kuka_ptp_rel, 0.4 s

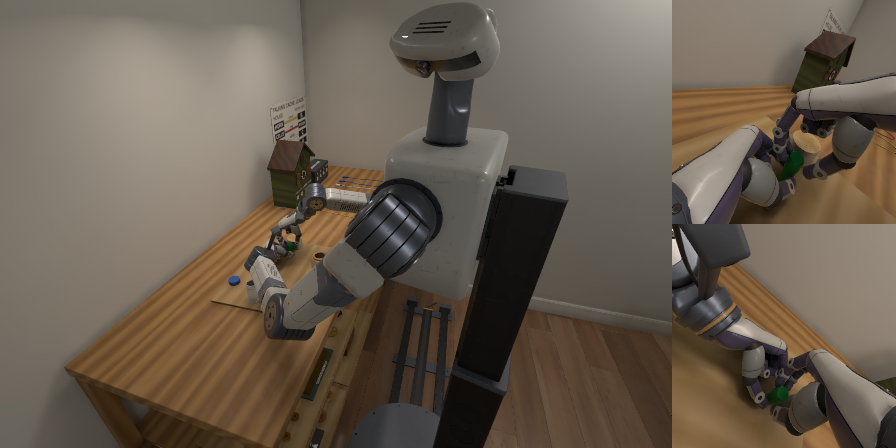R joints 27 30 -38 101 24 -71 28, 571 -160 62, 0 0 -100, 98 22 -1, 24, tips 15 27 124, 25 66 125, 7 67 125, -10 43 56, -22 41 51. L joints 35 2 -47 58 77 -35 6, 576 -155 29, -28 -77 -57, -94 34 0, 7, tips 15 -31 124, 15 -61 125, 7 -45 62, -10 -43 56, -22 -42 51. Torso joints 815. Base. Camera -70 616 711, 43 -75 -50, -87 -49 -1

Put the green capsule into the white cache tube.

R: PTP_REL {A1 10.12, A2 4.22, A3 -5.76, A4 -13.83, A5 40.40, A6 4.66, A7 -55.43}
R: GRIP(29.9)
R: SET_thumb({thumb_x 0.1, thumb_y 0.3, thumb_z 1.0})
R: SET_index({index_x -0.6, index_y -0.6, index_z 1.1})
R: SET_ring({ring_x 0.4, ring_y -3.1, ring_z 5.8})
R: SET_little({little_x -0.6, little_y -0.8, little_z 6.2})
L: PTP_REL {A1 -0.02, A2 0.05, A3 0.05, A4 0.03, A5 0.10, A6 -0.04, A7 -0.09}
L: GRIP(0.0)
